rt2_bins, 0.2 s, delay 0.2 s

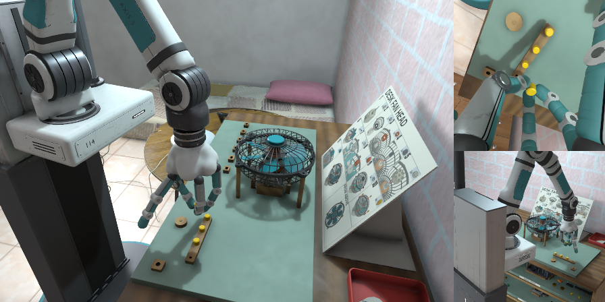R 463 -72 126, 6 -5 -100, 98 -18 7, 9, tips 0 -11 145, 109 -35 133, 8 12 148, -8 10 147, -112 -37 129. Base. Camera 731 -505 567, -35 78 -52, 91 41 0

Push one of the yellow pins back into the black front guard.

0 129 115 104 128 129 115 255 128 128 128 128 128 128 128 128 128 128 128 128 128 128 128 128 128 128
